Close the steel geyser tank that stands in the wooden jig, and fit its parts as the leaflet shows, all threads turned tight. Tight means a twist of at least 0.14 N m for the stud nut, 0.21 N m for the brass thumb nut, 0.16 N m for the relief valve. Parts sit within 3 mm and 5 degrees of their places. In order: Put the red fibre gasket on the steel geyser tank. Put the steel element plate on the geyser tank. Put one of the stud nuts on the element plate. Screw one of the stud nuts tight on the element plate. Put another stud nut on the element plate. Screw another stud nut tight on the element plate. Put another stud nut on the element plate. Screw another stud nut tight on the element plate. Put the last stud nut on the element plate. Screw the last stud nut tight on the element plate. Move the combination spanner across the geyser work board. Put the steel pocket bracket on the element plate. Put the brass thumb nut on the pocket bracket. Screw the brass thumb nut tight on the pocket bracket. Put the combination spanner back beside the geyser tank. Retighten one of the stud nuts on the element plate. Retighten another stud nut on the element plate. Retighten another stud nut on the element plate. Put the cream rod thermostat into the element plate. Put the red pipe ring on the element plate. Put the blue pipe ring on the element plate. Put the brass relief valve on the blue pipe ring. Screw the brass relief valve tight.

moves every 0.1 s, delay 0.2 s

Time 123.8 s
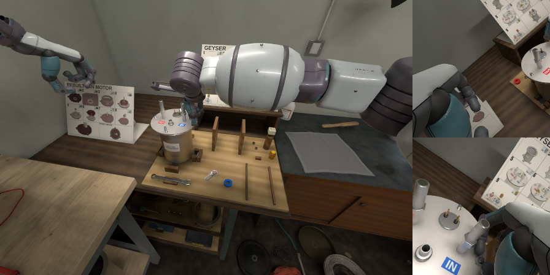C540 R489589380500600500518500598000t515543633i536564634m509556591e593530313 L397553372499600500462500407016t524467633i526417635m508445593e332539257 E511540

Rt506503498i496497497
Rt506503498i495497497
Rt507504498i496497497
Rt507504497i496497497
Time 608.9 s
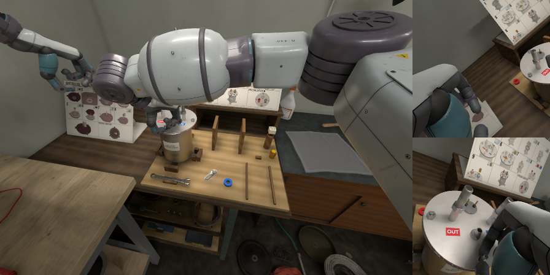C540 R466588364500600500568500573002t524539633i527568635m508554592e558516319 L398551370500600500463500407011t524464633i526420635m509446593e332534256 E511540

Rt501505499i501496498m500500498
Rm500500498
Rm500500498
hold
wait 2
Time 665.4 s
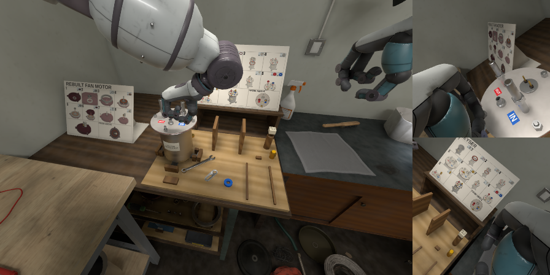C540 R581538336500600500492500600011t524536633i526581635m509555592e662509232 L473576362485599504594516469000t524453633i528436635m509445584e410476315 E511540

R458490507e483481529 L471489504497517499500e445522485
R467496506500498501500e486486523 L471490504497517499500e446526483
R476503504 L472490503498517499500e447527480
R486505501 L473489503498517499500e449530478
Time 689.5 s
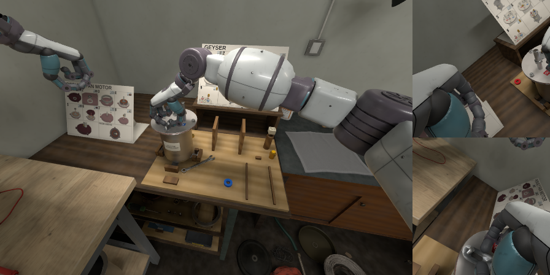C540 R465587370500600500402500521008t524537634i527575635m509555579e589546315 L398552371500600500463500407000t524453633i528436635m509445585e332534256 E511540

R500500500
hold
hold
hold
hold
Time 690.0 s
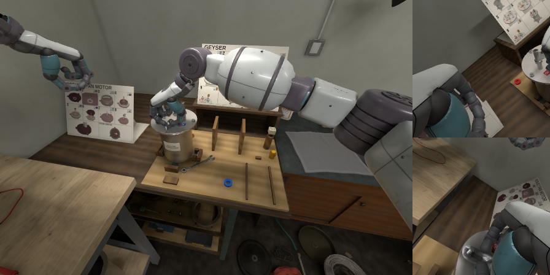C540 R465587370500600500402500521008t524537634i527575635m509555579e589546315 L398552371500600500463500407000t524453633i528436635m509445585e332534256 E511540

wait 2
Rt501503499i501497499
Rt500499500i500500501
Ri500501500
Rt500499500
Rt500498500i500502499
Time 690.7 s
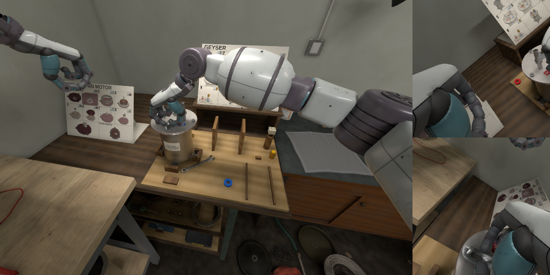C540 R465587370500600500402500521009t524536634i527575636m509555579e589546315 L398552371500600500463500407000t524453633i528436635m509445585e332534256 E511540

Rt500498500i500502500
Rt500495500i499506500m500500501
Rt500493501i498509500m500499507
Rt500496500m500498509
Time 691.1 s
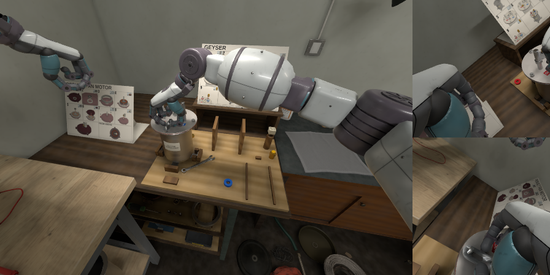C540 R465587370500600500402500521013t524534633i526578635m509555579e590546315 L398552371500600500463500407000t524453633i528436635m509445585e332534256 E511540

Rt500500499m500499509
Rt500501499i500501500m500500507
hold
hold
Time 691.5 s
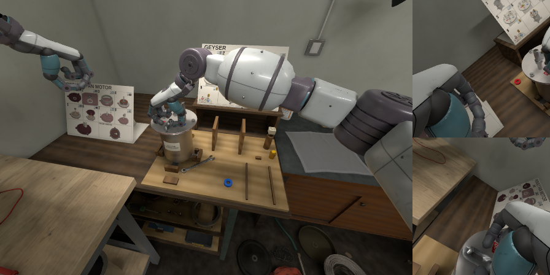C540 R465587370500600500402500521019t524530633i525585635m509554589e590546315 L398552371500600500463500407000t524453633i528436635m509445585e332534256 E511540

hold
hold
R500492500m500500501
R500484500
R500481500
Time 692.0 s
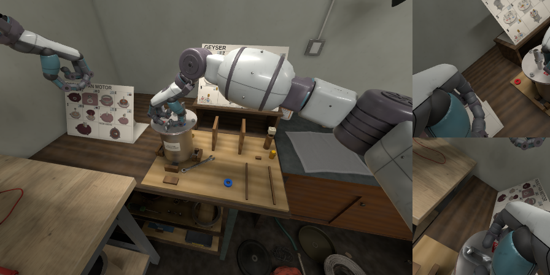C540 R465586370500600500402500521019t524531633i525585635m509554592e589545315 L398552371500600500463500407000t524453633i528436635m509445585e332534256 E511540

R500484500
R500490500
hold
hold
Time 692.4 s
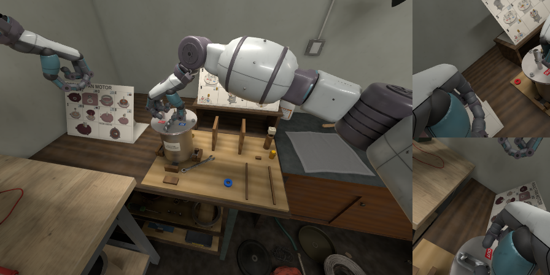C540 R465579370500600500402500521019t524531633i525585635m509554593e589543315 L398552371500600500463500407000t524453633i528436635m509445585e332534256 E511540

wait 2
Rt500499501i499502502
Rt501493510i498510512
Rt501479519i496526518
Rt499467518i497534514
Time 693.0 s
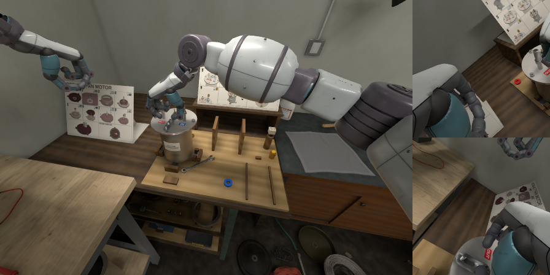C540 R465579370500600500402500521023t524528636i524590641m509554593e589542315 L398552371500600500463500407000t524453633i528436635m509445585e332534256 E511540

Rt499469509i499529504
Rt498479500i501512499
Rt498489498i501505499
Ri500503499
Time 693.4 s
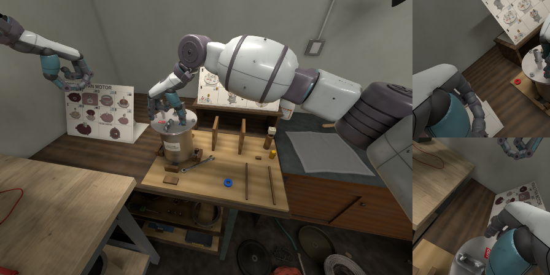C540 R465579370500600500402500521078t523492654i521627654m509554593e589542315 L398552371500600500463500407000t524453633i528436635m509445585e332534256 E511540

hold
hold
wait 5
R500488500t500505502i500493502
R500474501t500508502i500489502e499485500
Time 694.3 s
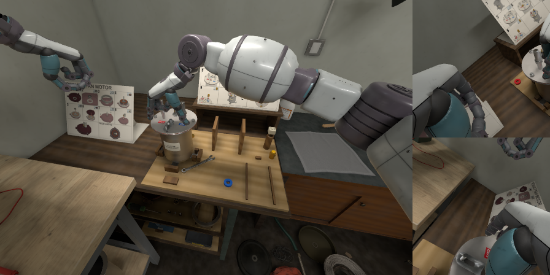C540 R465579370500600500402500521085t522486652i521629653m509554593e589542315 L398552371500600500463500407000t524453633i528436635m509445585e332534256 E511540

R501460503t500511501i500487501e496477501
R503454507t500511500i500489500e494475501
R510457518500501500500i500491500e492478502
R516468531500502500500i500491500e493484501
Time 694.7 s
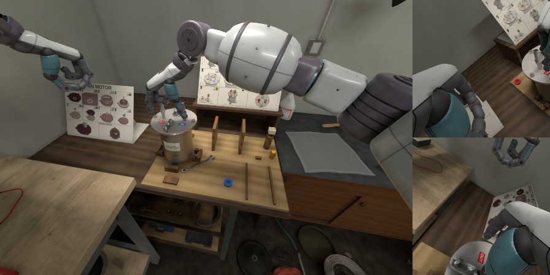C540 R465567371500600500402500521069t522495654i522616655m509554593e587534315 L398552371500600500463500407000t524453633i528436635m509445585e332534256 E511540

R521488541499504500500t500502498i500490500e494494501
R523506546500504500500t500505500i500489500e492503503
R524519547500504500500t500509500i500489500e494510502
R523523545500504500500t499510500i500489500e491512503
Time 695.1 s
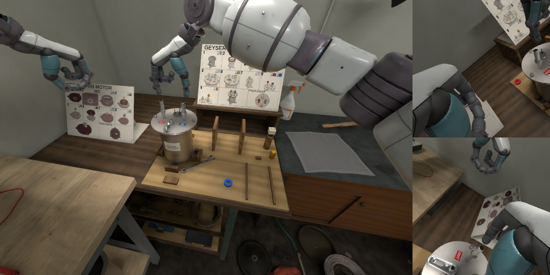C540 R471556383500600500403500524057t522503653i522605655m509554593e585530316 L398552371500600500463500407000t524453633i528436635m509445585e332534256 E511540

R522528543501504500500t499511500i500495500e491513503
R521531540501504500500t500511500i501495500e490514503
R519537536501504500500t500511500i500497500e490518503
R516542532501504500500t500499500i500498500e490519503
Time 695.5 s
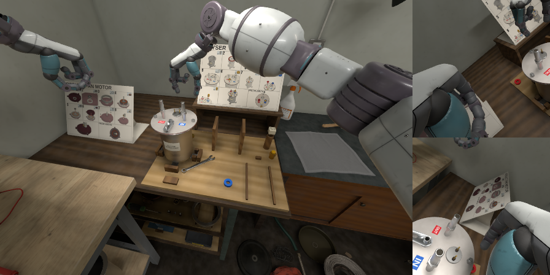C540 R481565402499600499404500529039t521514653i522592655m509554593e581535317 L398552371500600500463500407000t524453633i528436635m509445585e332534256 E511540

R512548525501503499500t500502499i500495499m500500498e491522502
R509552519t500501500i500499500m499501500e492525501
R506554511t500505500i500501500e495527500
R503555506t500505500m500500501e498528498
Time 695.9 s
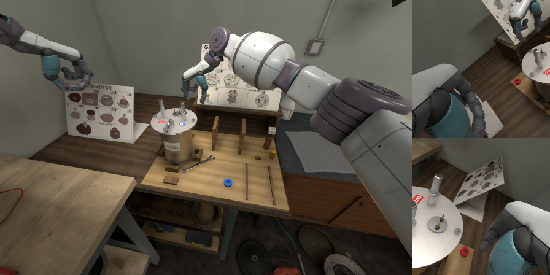C540 R488585416499600499406500534029t521521653i522587654m509554592e575545319 L398552371500600500463500407000t524453633i528436635m509445585e332534256 E511540

R501553502t500502500i500498500e498528498
R500552500t501504499i501494499m500500497e498528497
R500545500t500499500i499500500m499500500e497523497
R500540500t500501500i500503500m500500501e497520497
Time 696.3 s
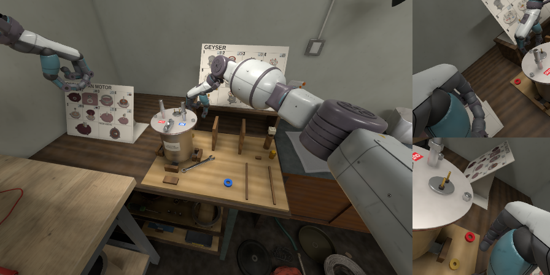C540 R490608418500600499406500534025t521525653i522588655m509554593e574557318 L398552371500600500463500407000t524453633i528436635m509445585e332534256 E511540

R500531500
R500525500i500501500
R500513500
hold
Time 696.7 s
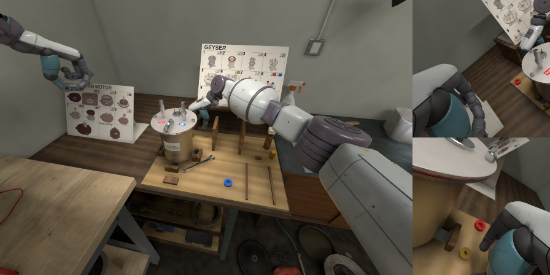C540 R490623418500600500406500534025t521526653i523589654m509554593e572563317 L398552371500600500463500407000t524453633i528436635m509445585e332534256 E511540

hold
hold
R489504498
R479509496
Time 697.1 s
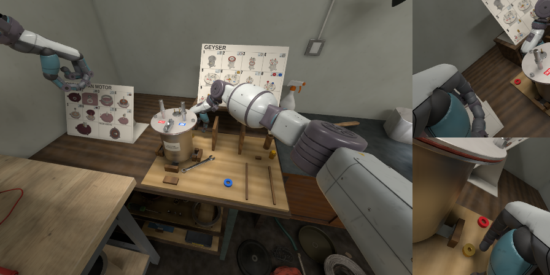C540 R490626418500600500406500535025t522527653i522589654m509554593e572565317 L398552371500600500463500407000t524453633i528436635m509445585e332534256 E511540

R478515496
R485516498
R493511499
hold
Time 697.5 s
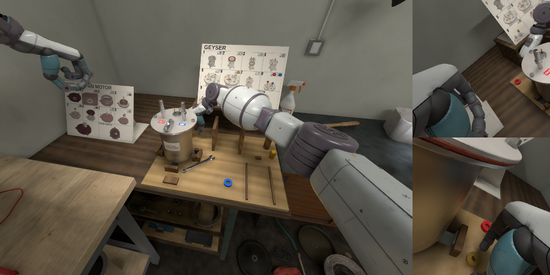C540 R483630417500600500406500534025t522527653i522589654m509554593e567568317 L398552371500600500463500407000t524453633i528436635m509445585e332534256 E511540

R501500500
hold
R500501500
R500502500
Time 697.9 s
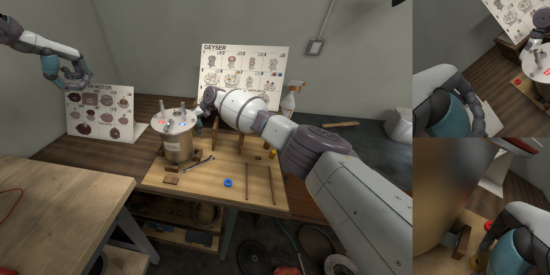C540 R481632417500600500406500535025t522527653i522589654m509554593e566569317 L398552371500600500463500407000t524453633i528436635m509445585e332534256 E511540

R500504500
R500505500
R500505500501500499500
R500505500
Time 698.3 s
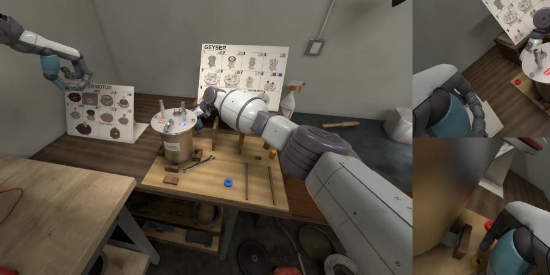C540 R481633417500600500406500535025t522527653i522589654m509554593e566569317 L398552371500600500463500407000t524453633i528436635m509445585e332534256 E511540

R500505500
R500505500e500499500 Lt501497499
R500500500
Lt501498499
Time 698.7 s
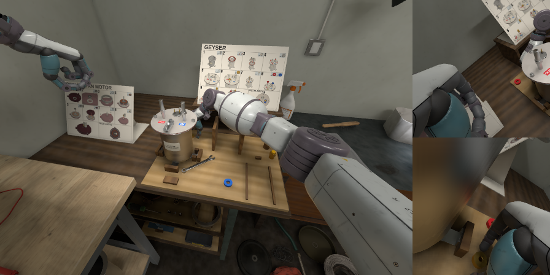C540 R481635417500600501406500535024t521527653i522588654m509554593e566570317 L398552371500600500463500407000t524453633i528436635m509445585e332534256 E511540

Lt500498499
hold
hold
Ri499501500 Lt501499499
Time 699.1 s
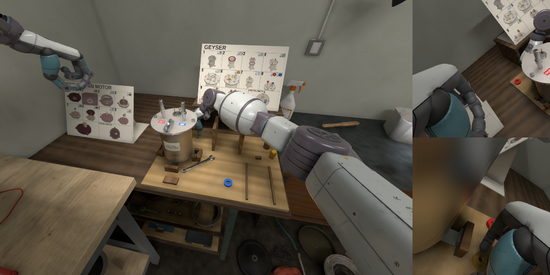C540 R481635417501600501406500535024t521527653i522589654m509554593e566569317 L398552371500600500463500407000t524452633i528436635m509445585e332534256 E511540

Rt500501500i500499500
Rt500504500i500496500
hold
Rt500503500i501496500
Rt500503500i501496500
Ri501496500
Rt500503500i500496500
